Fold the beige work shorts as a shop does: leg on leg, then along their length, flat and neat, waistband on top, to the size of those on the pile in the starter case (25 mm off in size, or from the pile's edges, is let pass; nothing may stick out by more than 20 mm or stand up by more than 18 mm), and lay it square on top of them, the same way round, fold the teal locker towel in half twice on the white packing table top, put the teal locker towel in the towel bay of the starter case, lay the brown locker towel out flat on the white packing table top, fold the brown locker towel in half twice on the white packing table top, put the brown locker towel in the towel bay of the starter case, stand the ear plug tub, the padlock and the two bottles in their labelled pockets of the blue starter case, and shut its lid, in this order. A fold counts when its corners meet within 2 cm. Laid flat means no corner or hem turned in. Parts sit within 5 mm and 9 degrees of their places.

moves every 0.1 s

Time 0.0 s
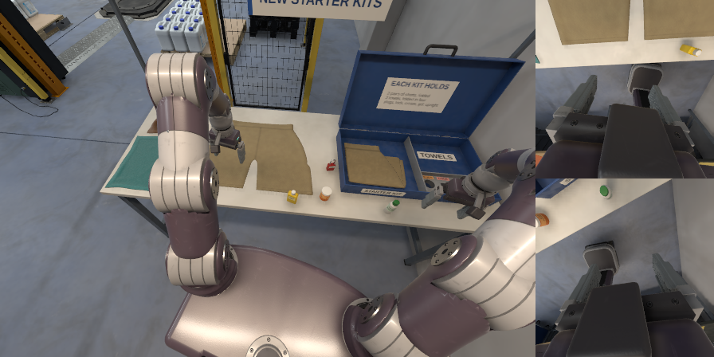C556 R637654323501600501594500465094e596556284 L463657379500600499594500465094e463550330 E520556

R499499499 L499499499
B502499503
B508497511
B515495522
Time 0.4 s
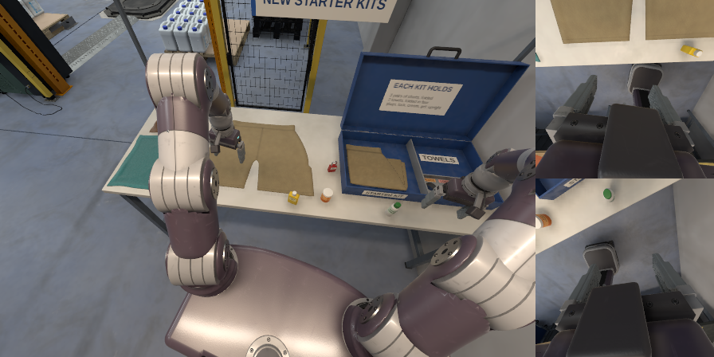C556 R637654323501600501594500465094e597556284 L463657379500600499594500465094e464550331 E520556

B523493534
B530491544
B536489553
B541488560
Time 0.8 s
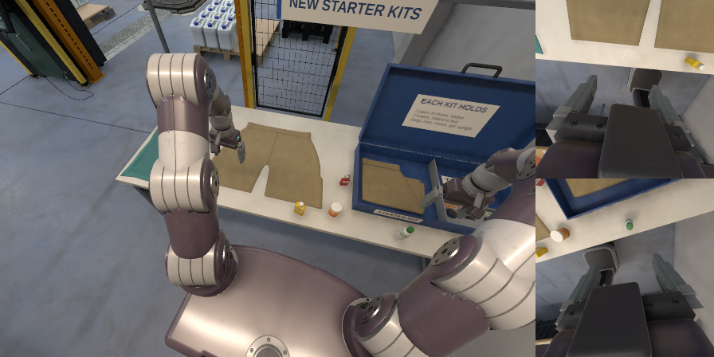C556 R637654323500600501594500465094e595556280 L463657379500600499594500465094e464550330 E520556

B547487568
B550486572
R499499500 L499500500 B552485576
B553485578
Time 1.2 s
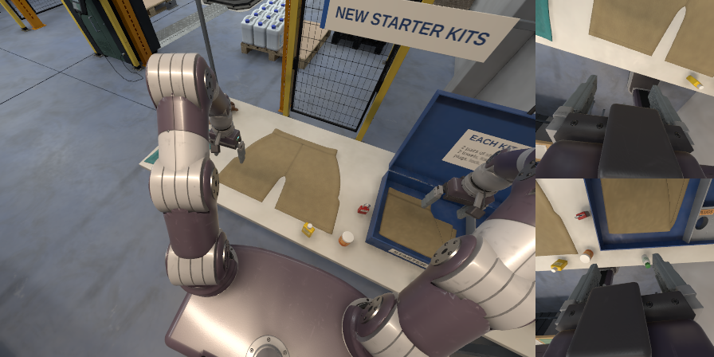C556 R637654323500600500594500465094e595556279 L463657379500600499594500465094e464550329 E520556

B553486578
B552486576
B549486572
B546487567
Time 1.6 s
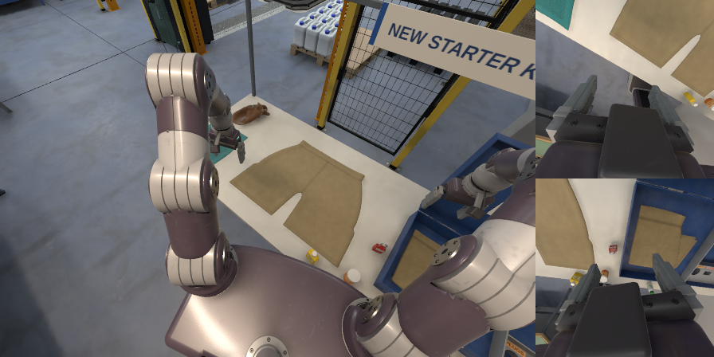C556 R637654322500600500594500465094e595556279 L463657378500600499594500465094e463550328 E520556

B542488560
B536489553
B530491544
B523493534
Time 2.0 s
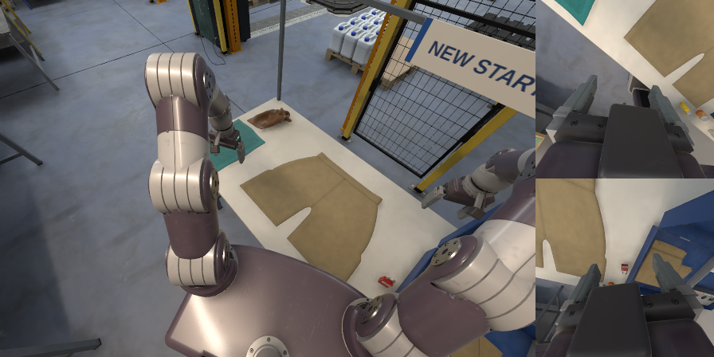C556 R637655322500600500594500465094e595555281 L463657378500600499594500465094e463550328 E520556

B515495523
B507497511
B502499503
B501500501
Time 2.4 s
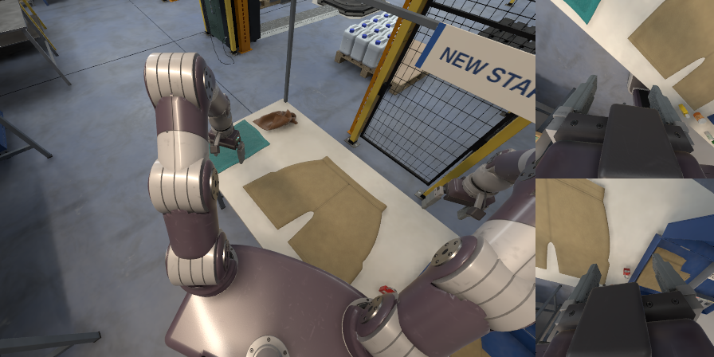C556 R637654322501600501594500465094e596555283 L463657378500600499594500465094e463550329 E520556

B502500502
B502499504
B503499505
B505498506
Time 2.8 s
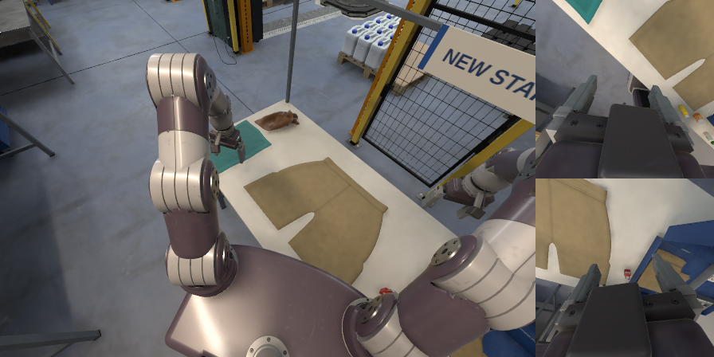C556 R637654323500600500594500465094e596556283 L463658379500600499594500465094e464550330 E520556

B505498507
B506498509
B507498510
B507497511
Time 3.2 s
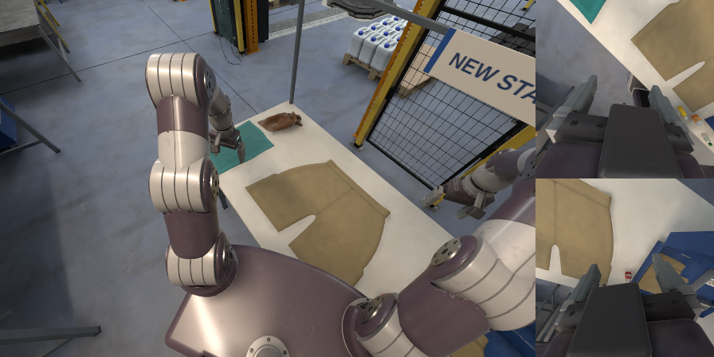C556 R637654323501600501594500465094e596556283 L463657379500600499594500465094e464550330 E520556

B507497512
B508497512
B509497513
B510497514
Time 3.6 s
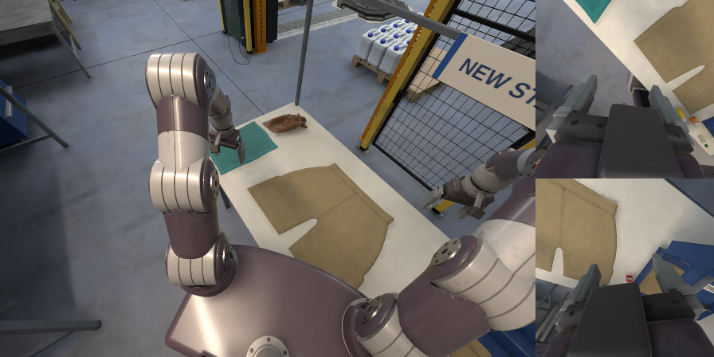C556 R637654323500600501594500465094e596556283 L463657379500600499594500465094e464550330 E520556

B510497514
B510497514
B510497515
B510497515
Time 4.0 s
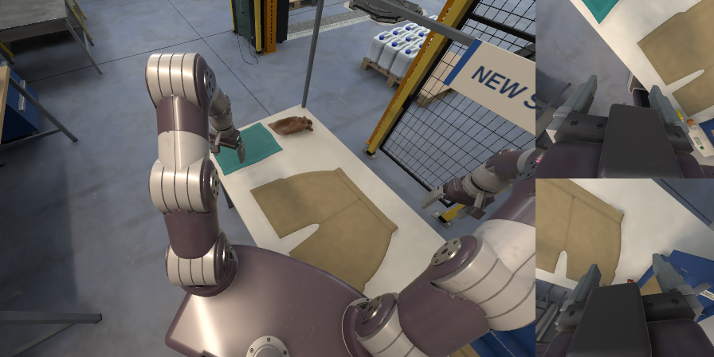C556 R637654323500600501594500465094e596556283 L463657378500600499594500465094e464550330 E520556

B510496515
B510496515
B510497515
B509497514
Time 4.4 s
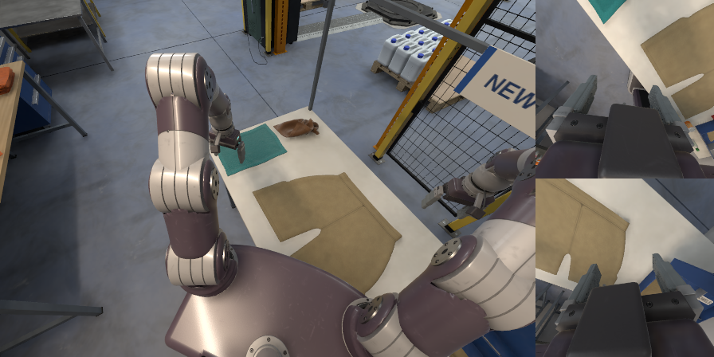C556 R637654323500600501594500465094e596556283 L463657379500600499594500465094e463550330 E520556

B509497514
B509497513
B509497513
B508497512
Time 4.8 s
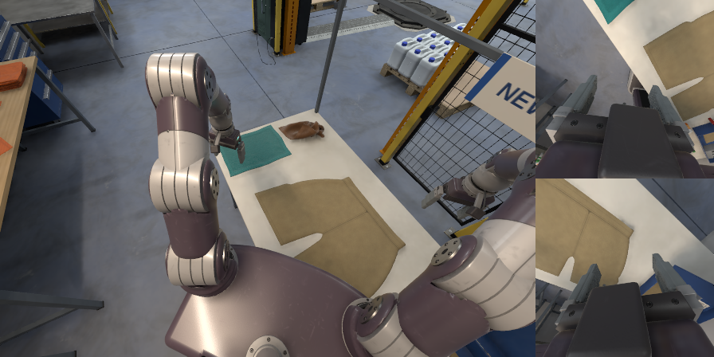C556 R637654323501600501594500465094e596556283 L463657378500600499594500465094e464550330 E520556

B508497511
B507498510
B506498510
B505498509
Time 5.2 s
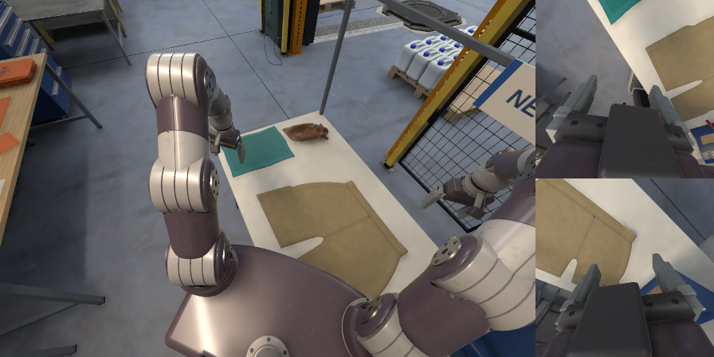C556 R637654323500600500594500465094e596556284 L463657378500600499594500465094e463550330 E520556

B505498507
B504499505
B503499505
B502499504
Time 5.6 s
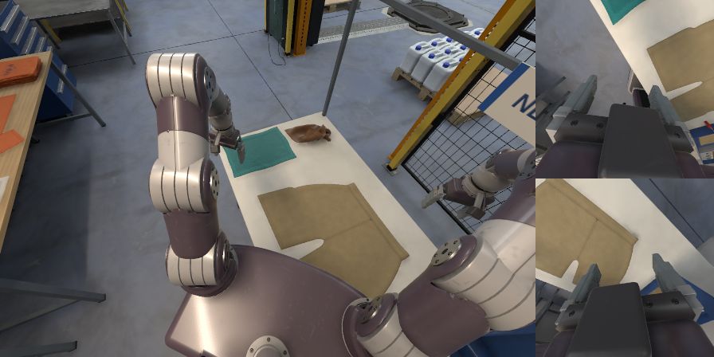C556 R637654323500600500594500465094e596556283 L463657378500600499594500465094e463550330 E520556

hold
hold
hold
hold
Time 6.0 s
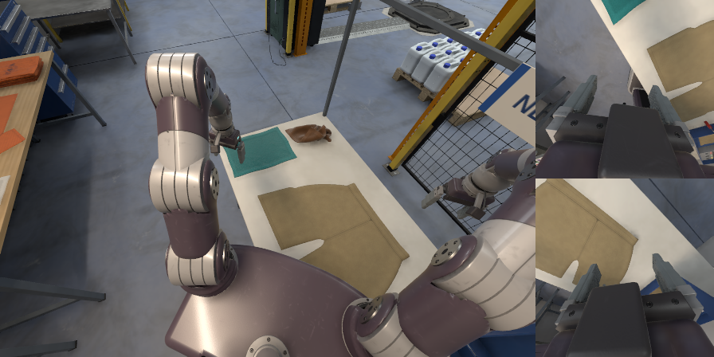C556 R637654323500600501594500465094e596556284 L463657378500600499594500465094e464550330 E520556

hold
hold
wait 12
R499501499 L499501499
R499506499e500508501 L499506499e500508501
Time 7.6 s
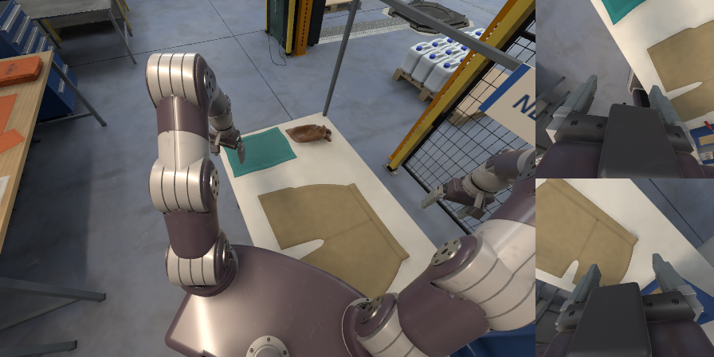C556 R637655323501600501594500465094e596556284 L463658379500600499594500465094e463550330 E520556

R499514499e500516500 L500514499e500516500
R500520499e501522501 L500521499e500522501
R500525499e502524502 L500525499e500524503
R500524499e502523502 L499524499e500523503
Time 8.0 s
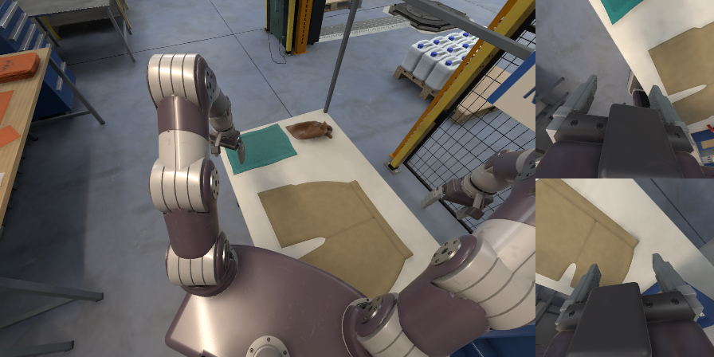C556 R637656323500600500594500465094e597556284 L463659379500600499594500465094e464551331 E520556

R499520499e500521501 L499520499e500521501
R499517499e500520500 L499517499e500520500
R499518499e500521500 L500518499e500520500
R500520499e501522501 L500520499e500521501
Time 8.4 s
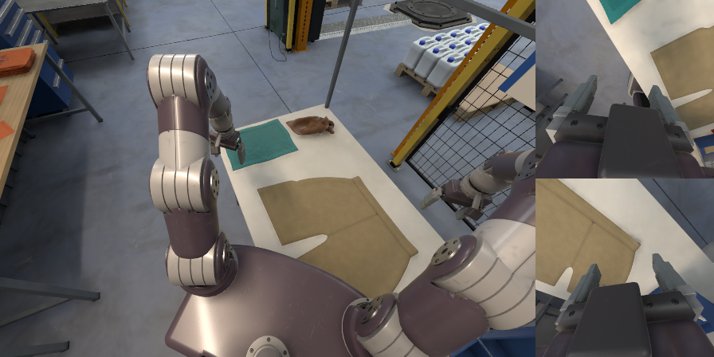C556 R637656323500600501594500465094e597556284 L463659379500600499594500465094e464551331 E520556

R500520499e501521501 L500520499e500521501
R500518499e500520500 L499518499e500520500
R499513499e498518499 L499514499e500518498
R499506499e498512499 L499507499e500512498
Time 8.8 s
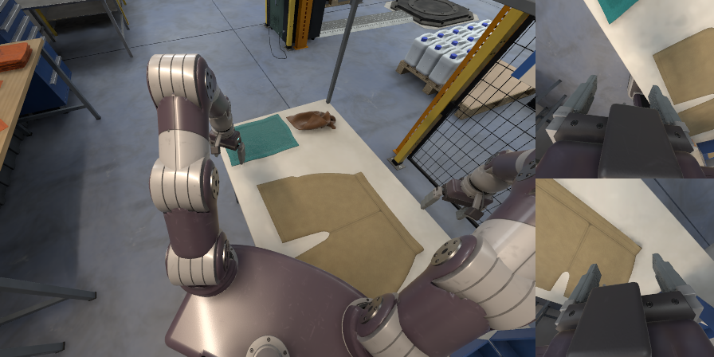C556 R637655323501600501594500465094e596556284 L463658378500600499594500465094e463550330 E520556

hold
hold
hold
L500500499
